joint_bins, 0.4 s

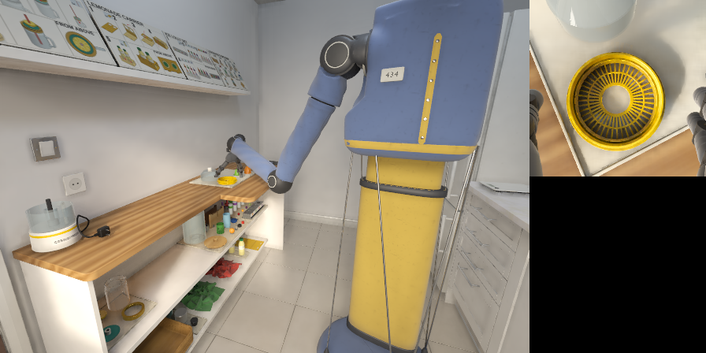R joints 2 23 107 93 50 -83 38, -169 -1028 925, -10 -46 -88, -96 29 -4, 152, tips 0 -92 177, 15 91 178, -15 90 178. Torso joints 911. Base. Camera 1051 50 1328, -81 -52 -26, -54 84 0

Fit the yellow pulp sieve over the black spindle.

142 133 142 117 112 145 124 255 128 128 128 128 128 128 128 128 128 128 128 128 128
